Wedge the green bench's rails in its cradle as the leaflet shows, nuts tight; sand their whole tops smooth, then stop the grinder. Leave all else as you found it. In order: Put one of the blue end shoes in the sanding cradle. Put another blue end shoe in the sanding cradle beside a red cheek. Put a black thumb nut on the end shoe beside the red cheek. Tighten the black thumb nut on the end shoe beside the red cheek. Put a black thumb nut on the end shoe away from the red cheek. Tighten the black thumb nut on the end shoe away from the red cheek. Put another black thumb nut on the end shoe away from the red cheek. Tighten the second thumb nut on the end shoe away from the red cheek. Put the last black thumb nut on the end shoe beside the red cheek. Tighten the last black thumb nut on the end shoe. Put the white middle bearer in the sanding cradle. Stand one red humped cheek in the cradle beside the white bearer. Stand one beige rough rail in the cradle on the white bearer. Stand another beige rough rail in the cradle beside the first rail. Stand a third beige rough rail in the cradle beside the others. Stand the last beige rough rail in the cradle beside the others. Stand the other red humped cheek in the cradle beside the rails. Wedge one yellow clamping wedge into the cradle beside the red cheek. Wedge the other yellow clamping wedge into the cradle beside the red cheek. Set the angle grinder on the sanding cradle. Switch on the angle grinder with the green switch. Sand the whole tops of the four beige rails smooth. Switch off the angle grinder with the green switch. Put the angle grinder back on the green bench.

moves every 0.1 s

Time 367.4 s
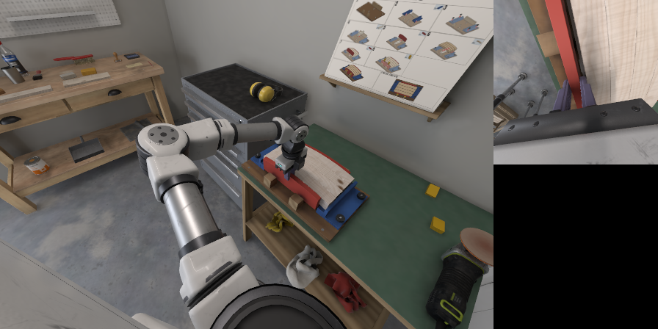C545 R540638375511599509576486563018e458562324 E522545

R500504499
R500504499
R500505500
R500505500
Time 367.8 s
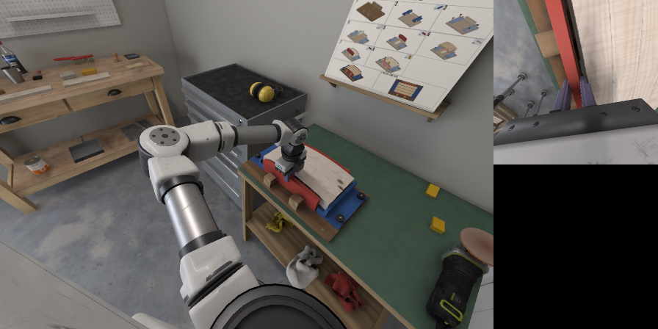C545 R540641375511599509576486563018e458563324 E522545

R500505500
R500504500
R499504500
R499504500
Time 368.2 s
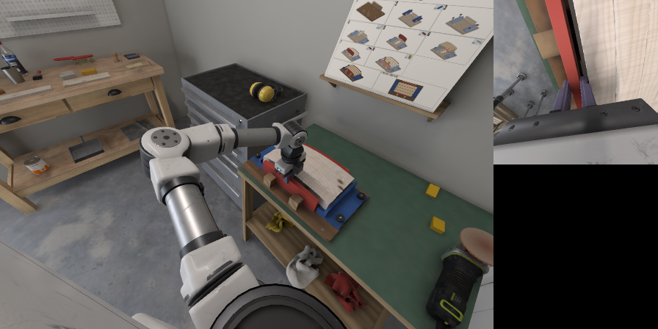C545 R540643375511599509576485563018e458564324 E522545

hold
R500502500
R500499500
hold
hold
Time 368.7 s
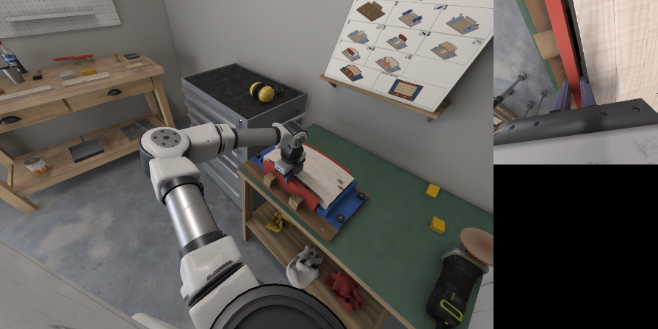C545 R540643375511599509576486563018e458564324 E522545

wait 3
R500500499500500500510
R500498499500500500505
R500484497500501500500
R502469494500504501500
R514471486499510502500
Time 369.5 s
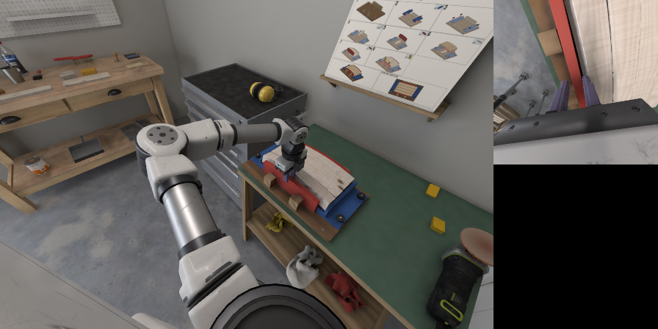C545 R540636373511599509578486561023e457561323 E522545

R527481478498515504500
R533488475497518504500
R534489475497519504500
R534489474496519504500
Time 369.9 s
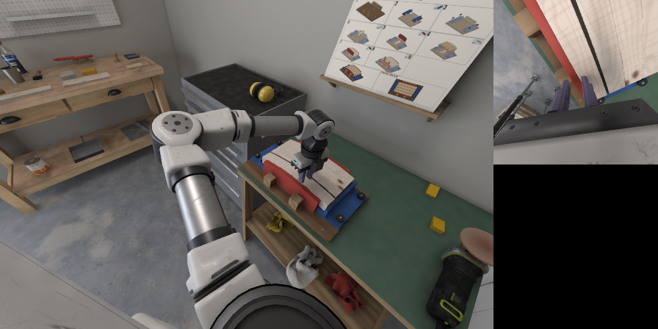C545 R553630363507600503592493540023e466557327 E522545

R534488474496518504500
R534488475496518503500
R533489475496518502500
R533489474496519502500
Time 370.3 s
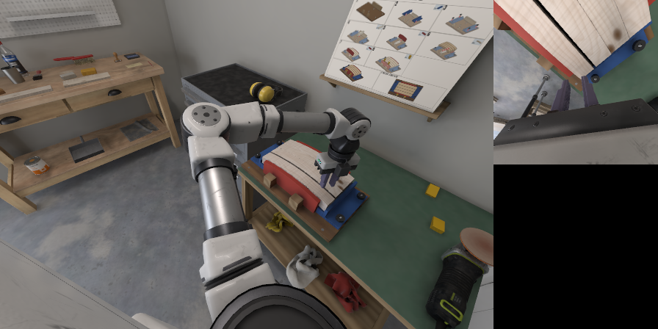C545 R566625353502600497599498517023e479555332 E522545

R531489476496518502500
R520493485498511501500
hold
hold
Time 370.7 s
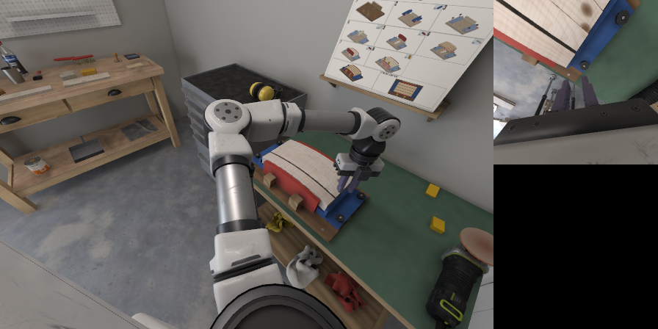C545 R576621345499600493600501496023e488555334 E522545

hold
B501499499
B506495493
B516486482
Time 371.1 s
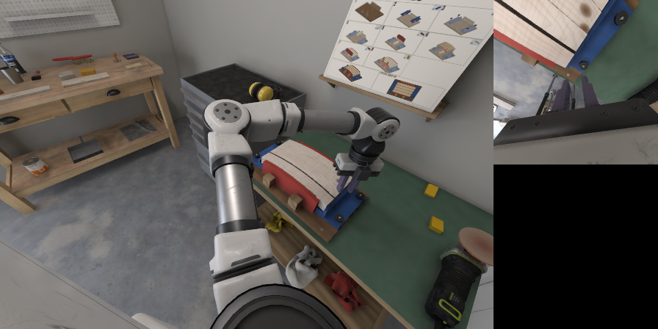C544 R577621345499600493600501496023e488555334 E522545

B528476469
B537469459
B541465454
B540464454
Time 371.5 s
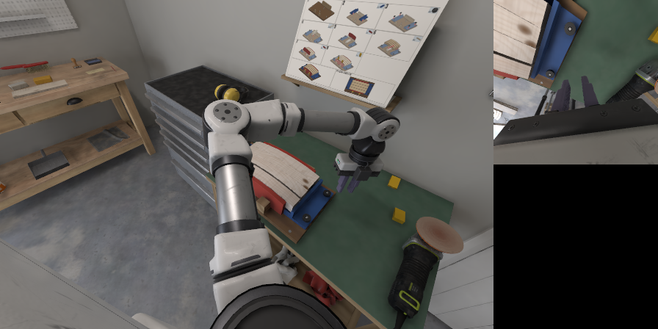C545 R576622345499600493600501496023e488555333 E522545

B536468459
B529475467
B519484478
B508493490
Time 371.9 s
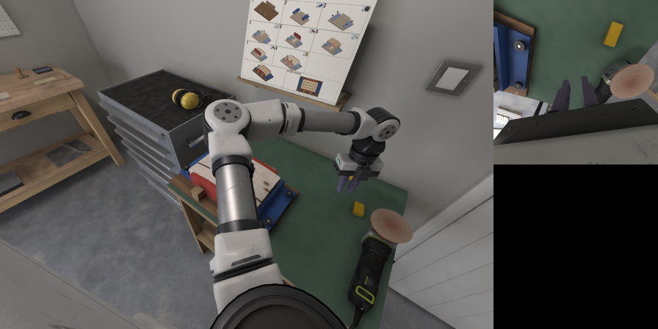C545 R576622345499600493600501496023e489555334 E522545

R498498499500500500500
hold
hold
hold
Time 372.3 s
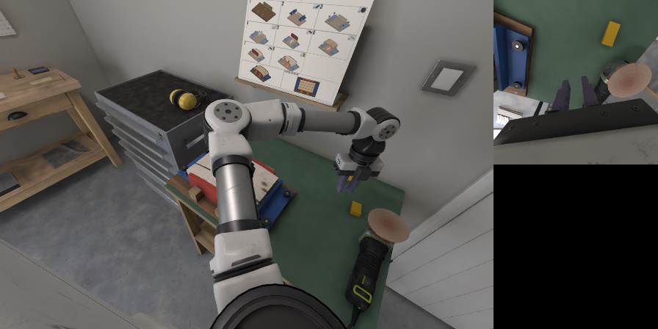C544 R576621345498600492600501496023e488555334 E522545

hold
hold
hold
hold
R510511502499505500522
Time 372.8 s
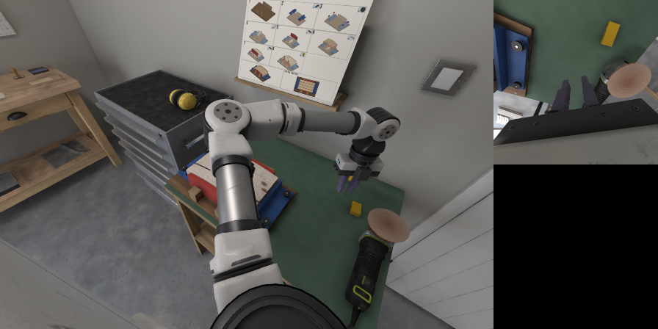C545 R577622345498600492600501495023e488555334 E522545

R520522505497510501500
R527531507496513501500
R530534507496514501500
R531535507496515501500
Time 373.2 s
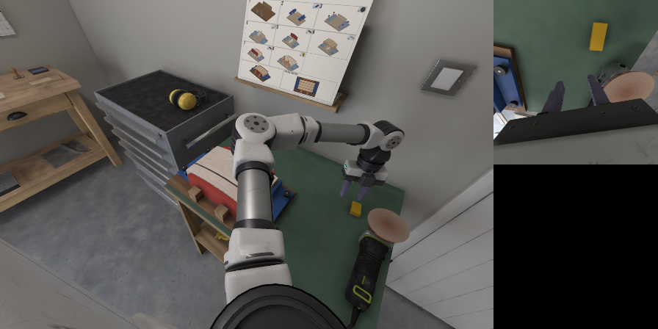C545 R589635348495599487597502476045e501564337 E522545

R532534508496515501500
R532535508496515500500
R530535507496515500500
R522533504497512499500
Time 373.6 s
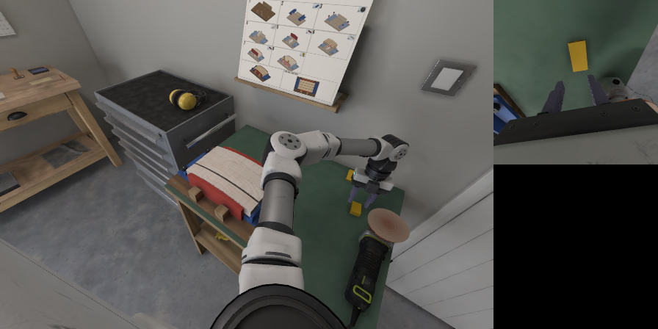C545 R600648350491598482590501457045e520576337 E522545

R514529502498507499500
R506517501500503500500
R502506500
hold
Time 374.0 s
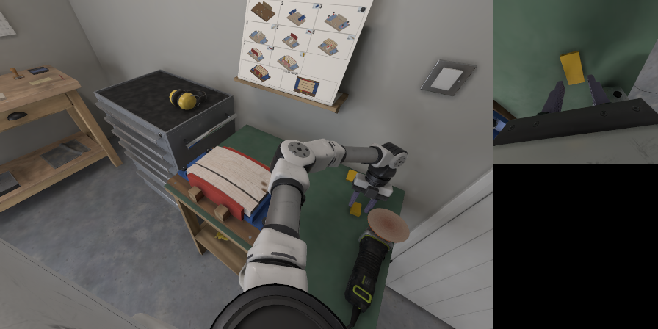C545 R604657351490598482587500451045e525581335 E522545

R500499500500500499500
R500501500
R499507498
R498514497
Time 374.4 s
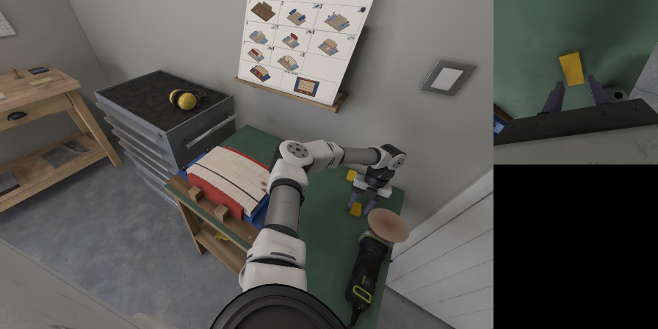C545 R604658350490598481587499451045e525582336 E522545

R498515497
R499512498
R499506499
hold
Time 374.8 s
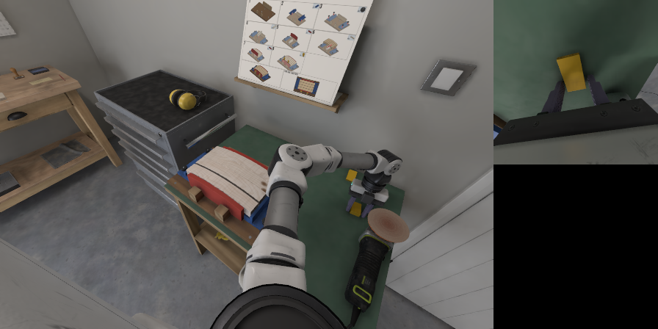C545 R603663349490598481587499451045e525584335 E522545

R500500500
R500500500500500500460
R500500500500500500460
R500500500500500500460
R500500500500500500460
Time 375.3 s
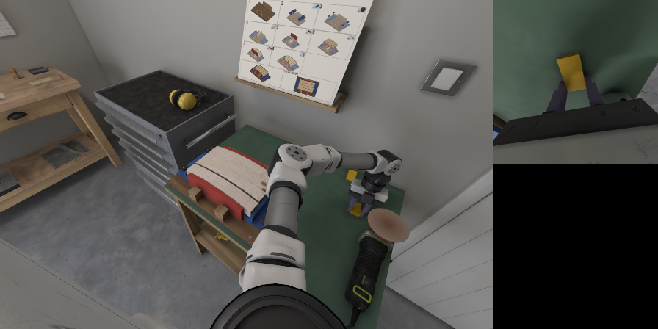C545 R603663349490598481587499451033e524584335 E522545

hold
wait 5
R506496507
R511493514
R513495517
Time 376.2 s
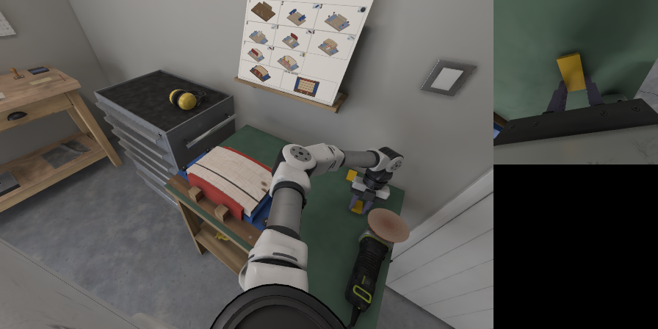C545 R605662352491598481587499451033e528584335 E522545

R513500516
R509504511
R505506506
R502505503
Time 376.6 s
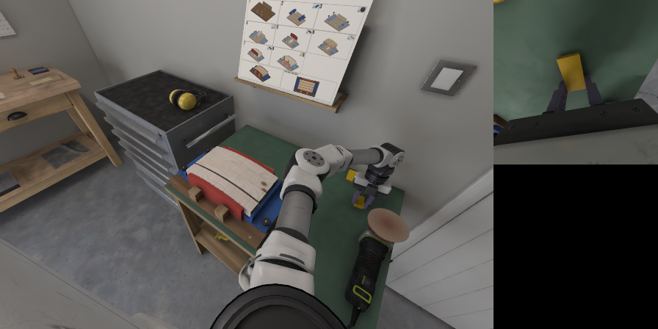C545 R610662357490598481587499451033e535586332 E522545

hold
hold
R500500500500500500512
hold
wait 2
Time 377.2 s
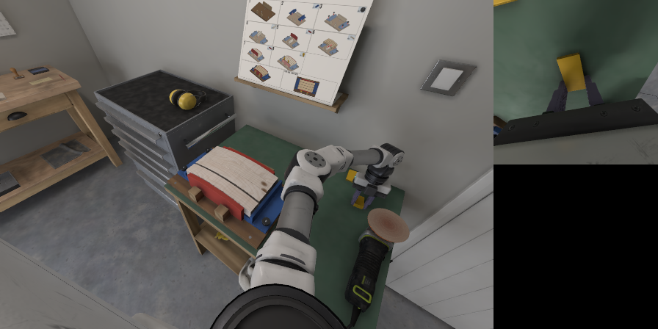C545 R610663358490598481587499451039e535586332 E522545

hold
hold
R500498500
R501490502
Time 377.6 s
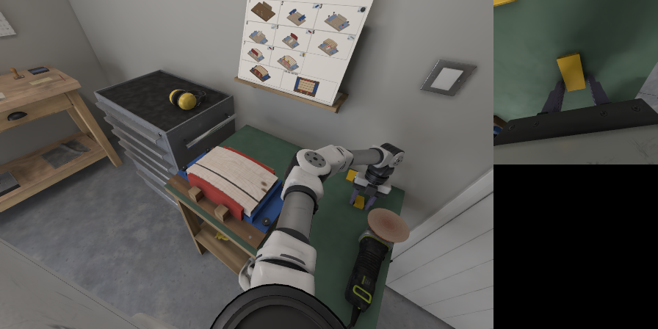C545 R610662358490598481587499451045e535586332 E522545

R502480503
R501472502
R501469501
R500479501
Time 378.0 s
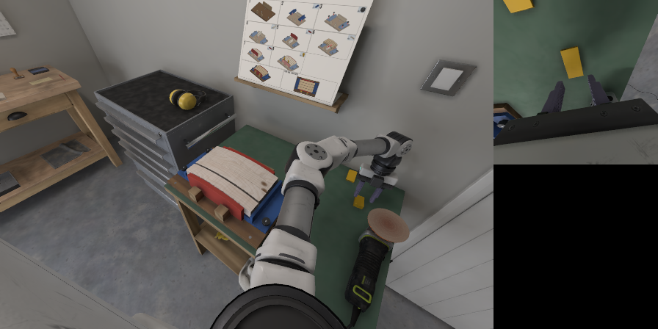C545 R611650359491598482587499451045e534580333 E522545

hold
hold
hold
B499500501
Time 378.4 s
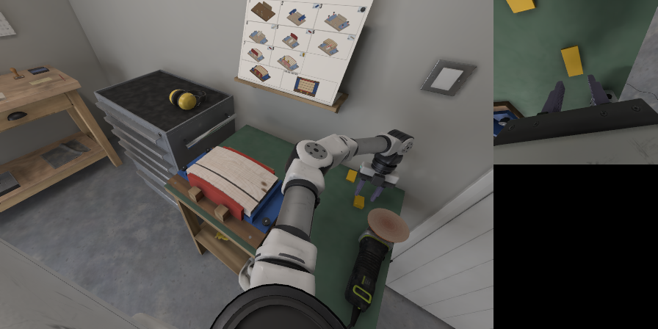C545 R611650359490598481587499451045e534580333 E522545

B492496510
B479489525
B465481541
B457475551
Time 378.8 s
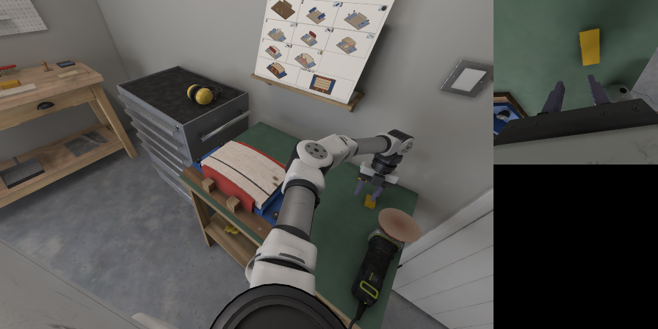C545 R611650358490598481587499451045e537580334 E522545

B455474553
B459476549
B468482538
B482490521
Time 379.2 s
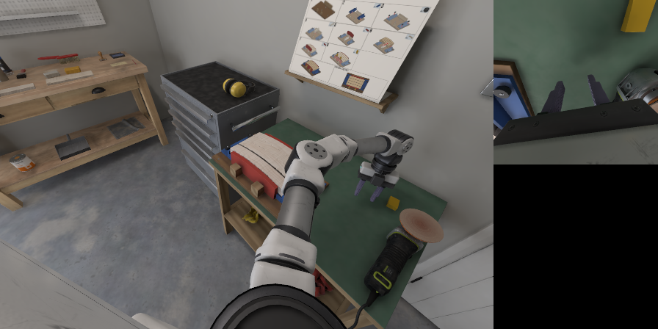C544 R611650359491598482587499451045e534580333 E522545

hold
hold
hold
hold
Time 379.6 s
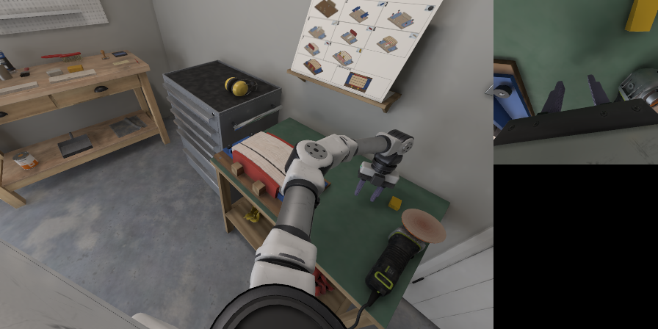C545 R611650358490598481587499451045e534580333 E522545

hold
hold
hold
R502487500
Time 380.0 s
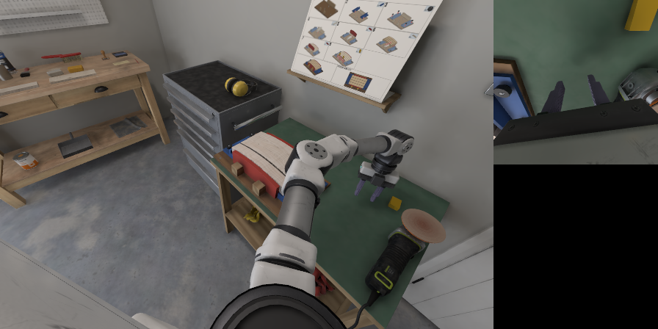C545 R611650358490598481587499451045e534580333 E522545

R507477499501501499500
R522486499503504497500
R537504498505507496500
R544514497506509496500
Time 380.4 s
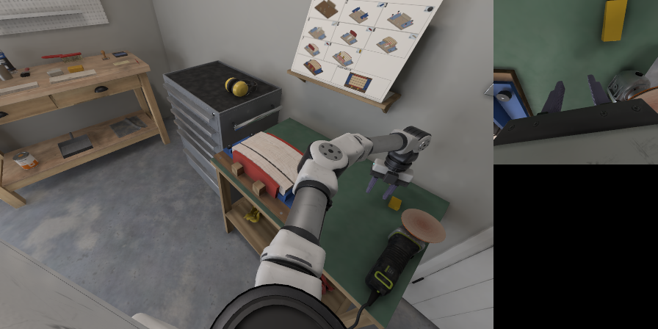C545 R622646358494599487583498444045e541578330 E522545

R545515497507509495500
R544514497507508495500
R542515497507508496500
R534518498506506496500
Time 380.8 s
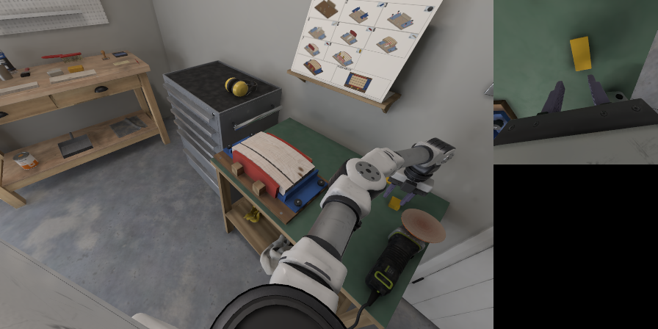C545 R640653356499600496576499435045e558582320 E522545

R523520499504504497500
R511513501
R504505500501501500500
hold
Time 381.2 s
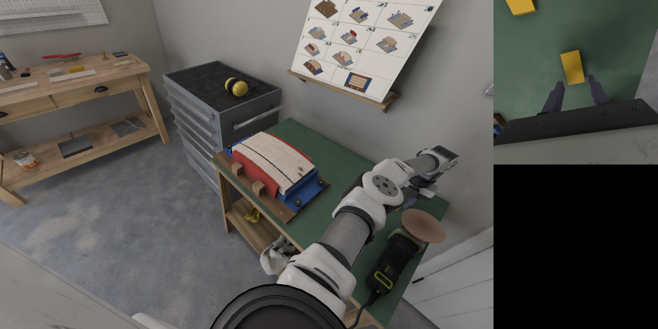C545 R644657356500600499574499433045e566586313 E522545

hold
R500508501
R501515501
R501516500
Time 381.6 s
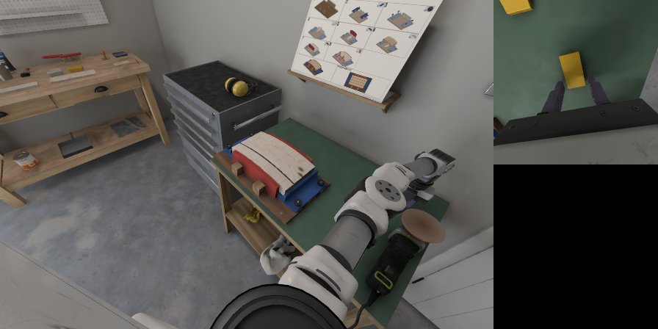C545 R645661356500600499574499433045e567588312 E522545

R500512500
R500506500
hold
hold
R500500500500500500460
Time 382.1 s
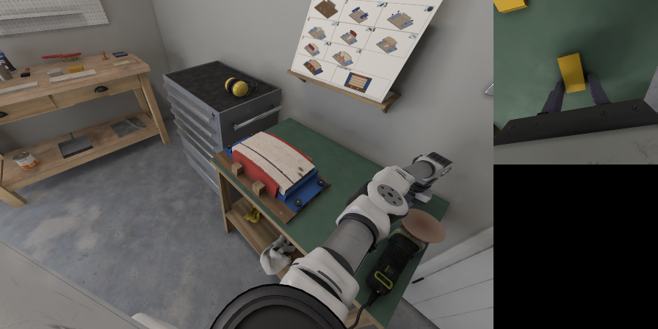C545 R645664356500600499574499433045e568590310 E522545

R500500500500500500460
R500500500500500500460
hold
hold
R500500500500500500465
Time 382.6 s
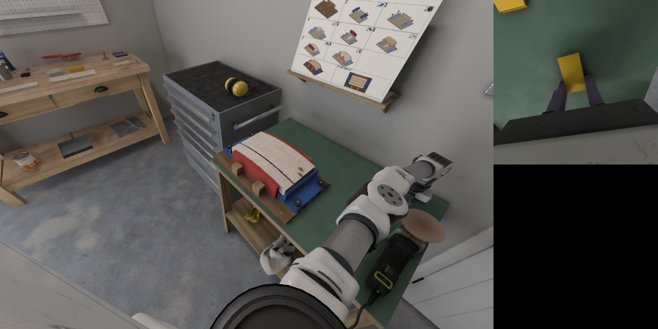C545 R645664356500600499574499433033e568590310 E522545

hold
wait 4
R500485501501498499500
R501469501502495498500
R501463502503491495500
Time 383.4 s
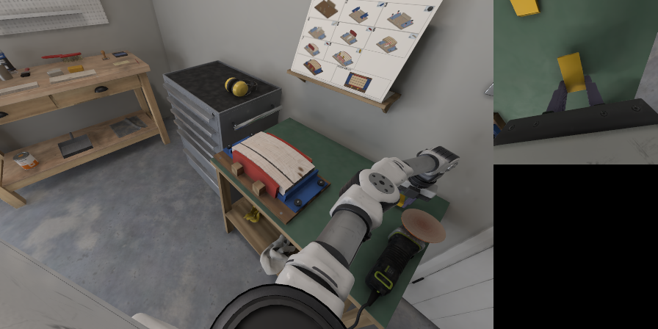C545 R645655356503600502577499437033e564586315 E522545

R501466501504486493500
R501467501504484493500
R501466501503483492500
R498467502503483492500
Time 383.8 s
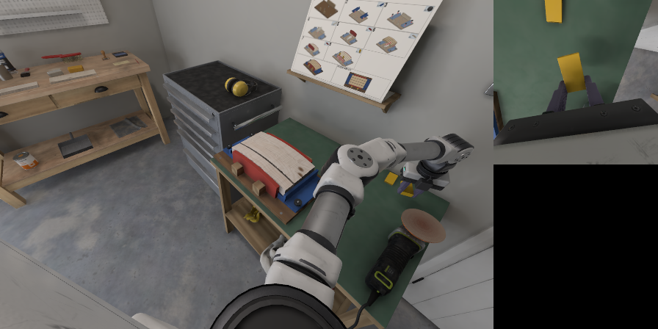C545 R645642357511599508588494454033e553576324 E522545

R494468502503484492500
R488471502503484491500
R483474504502484490500
R477480505502484490500
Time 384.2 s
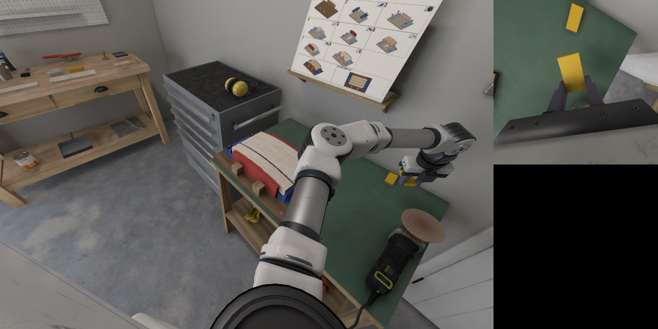C545 R639628358523596518596481479033e539566330 E522545

R473486504501484491500
R470493504501484490500
R469496505501484490500
R469499505500485489500
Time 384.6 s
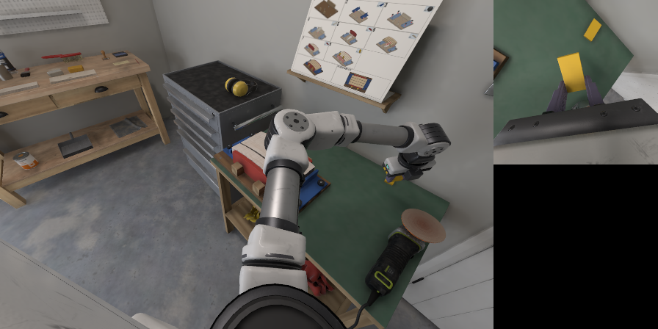C545 R626625360532591526594467501033e521561335 E522545

R469499505500485489500
R469499505499485489500
R469499504499486488500
R469499504499486488500
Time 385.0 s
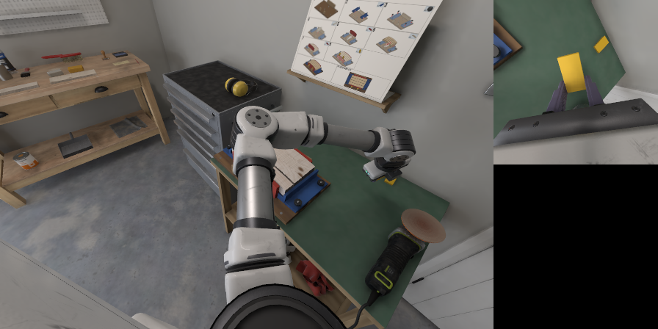C545 R613625362541585533584451522033e502560336 E522545

R468499504499486488500
R469499505498486487500
R469499505498487487500
R469499505497487487500e458509491
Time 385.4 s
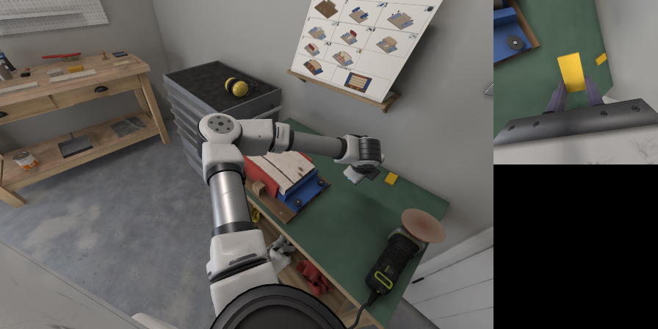C545 R599624365549577540567437539033e483563334 E522545

R469499504497487487500e458512489
R468499504497487486500e457521487
R468499504497488486500
R469498505497489486500
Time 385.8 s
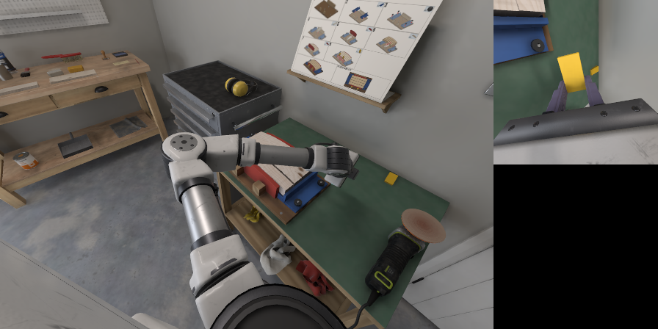C545 R585624367556568546544428553033e465571329 E522545

R469498505496489486500
R469499504496489485500
R469499504496490485500
R468498504496490485500
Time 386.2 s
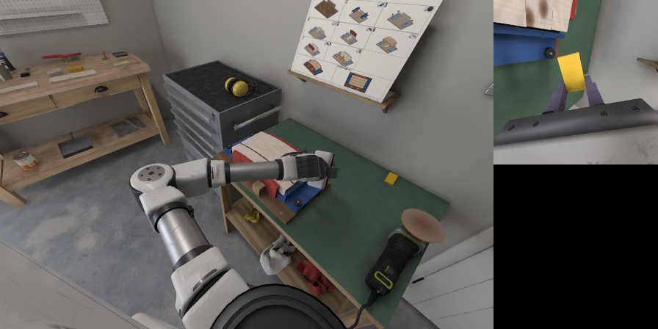C545 R571623369563558552518424563033e448584319 E522545

R468498504495491485500
R468499505495491484500
R469499504495491484500
R468498504494492484500e477523463
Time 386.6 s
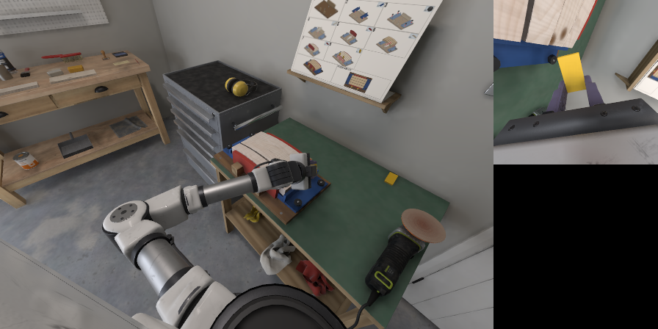C545 R557622371568547557491429569033e436598303 E522545

R468498504494493484500e479517463
R468498504494493484500e482516463
R469498504494493483500e484513464
R468498504494494483500e485507466
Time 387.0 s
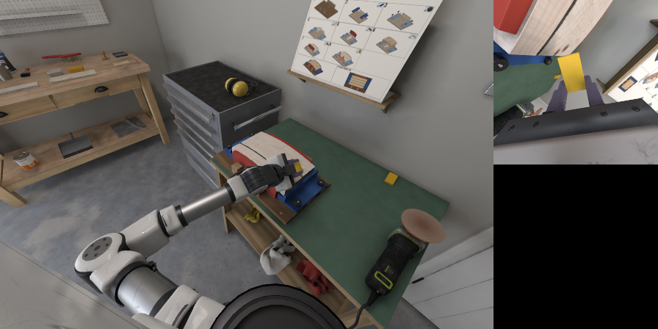C545 R543622373572535560467441574033e427605287 E522545

R468498503494495484500
R468498503494496484500
R468499504493496483500
R468500504493496483500
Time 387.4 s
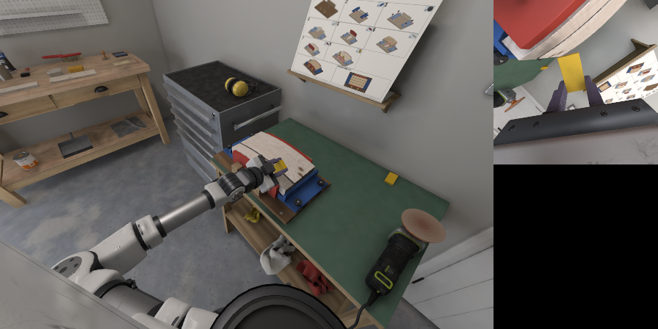C545 R531620374575524562452456576033e421600276 E522545

R468501504493496483500e489435500
R468503504493497483500e495431509
R470506504493498483500e501454509
R478514502494498483500e503487508
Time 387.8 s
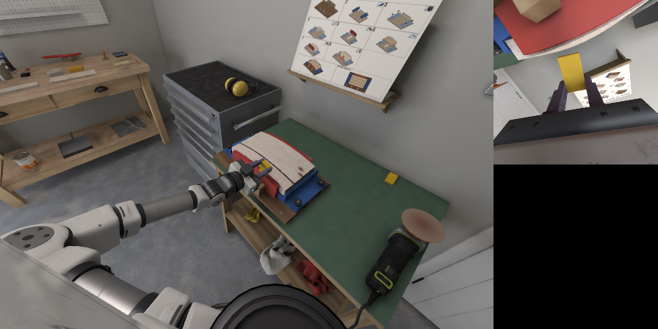C544 R517622376576512563440479577033e419575278 E522545

R487521502494499483500e502510509
R498525505494499485500e505526512
R506524507495499489500
R507515505498500494500
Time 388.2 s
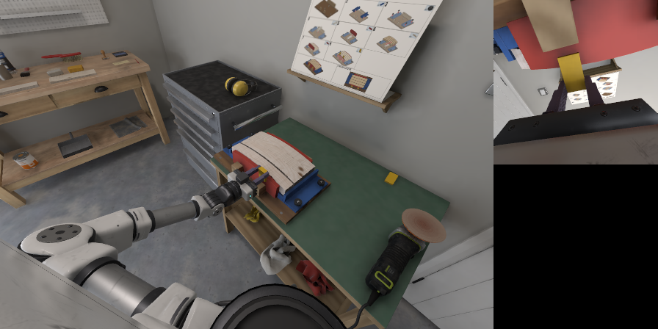C545 R515632378577500564436500577033e421583282 E522545

hold
R501500500500500500500
hold
hold
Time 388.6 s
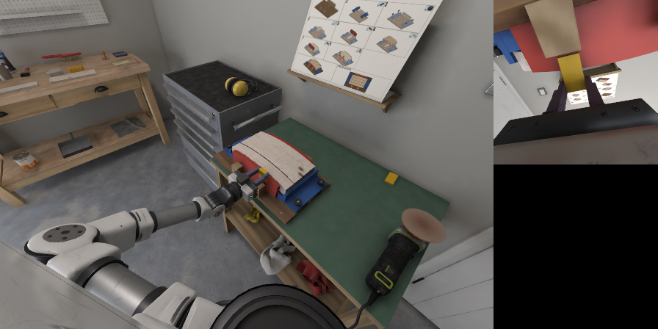C545 R516633378577499564436500577033e421584283 E522545

R501502501
R501504501
R501505501
R501506501
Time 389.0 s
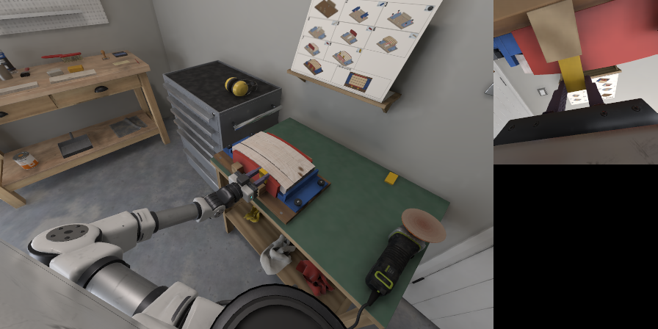C545 R516635378577499564436500577033e421585283 E522545

R501506501
R501506501
R501506500
R501506500
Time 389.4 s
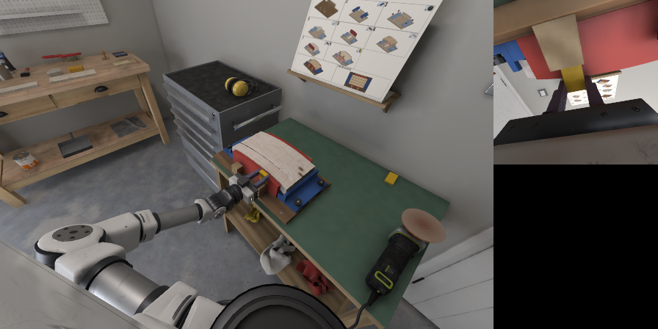C545 R516637378577499564436500577033e422587284 E522545

R501506500
R501506500
R500505501
R500505501
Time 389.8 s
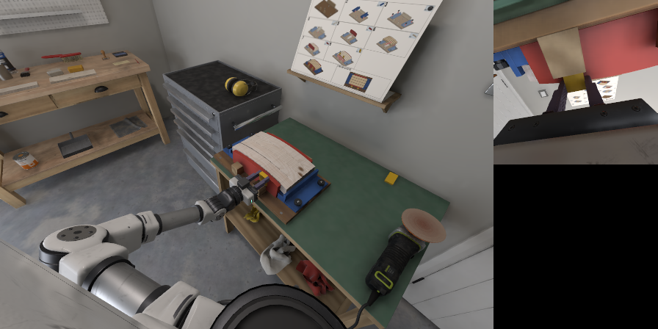C545 R516639379577499564436500577033e422588284 E522545

R501506501
R501506501
R501506500
R501506500
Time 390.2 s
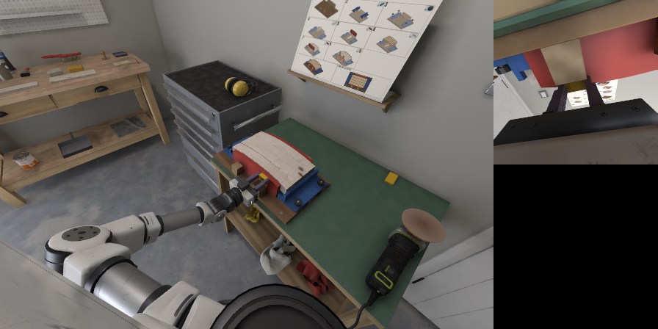C544 R516641379577499564436500577033e423590285 E522545

R501506501500500500500
R501506501
R502507501
R502507501
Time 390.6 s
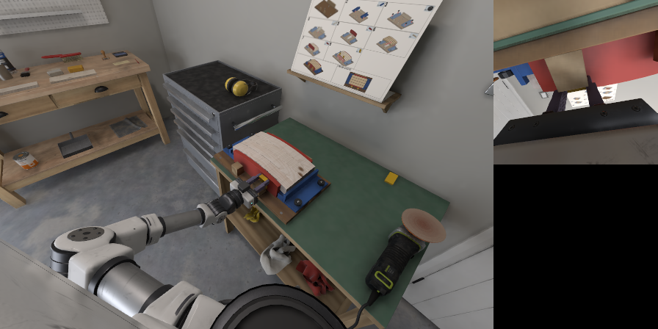C544 R517644379577499564436500577033e423592286 E522545

R501506501
R501506501
R501508501
R502510501
